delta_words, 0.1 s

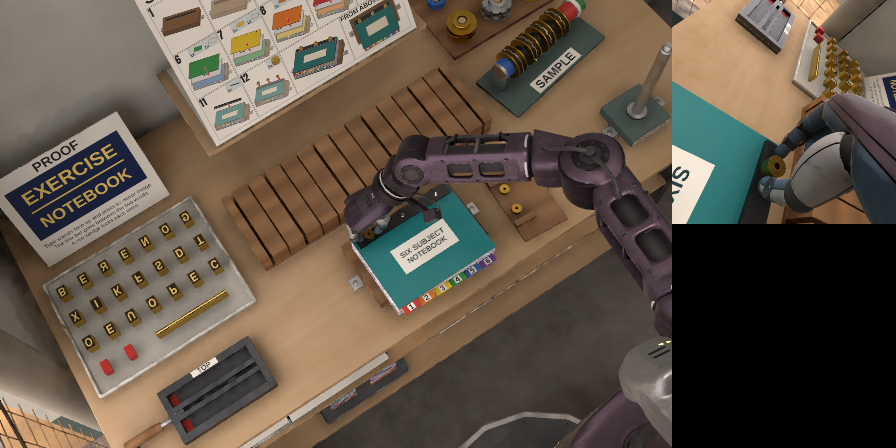R -61 1327 525, 1 100 1, -92 1 -38, 11, tips 14 23 104, 14 56 105, 5 38 59, -9 35 52, -18 34 47. Base. Camera 1413, -8 92 38, 100 9 0

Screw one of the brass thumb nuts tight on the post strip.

R right 0 close 3t490503500i510497500m500500500r500500500l500500500 B500500500
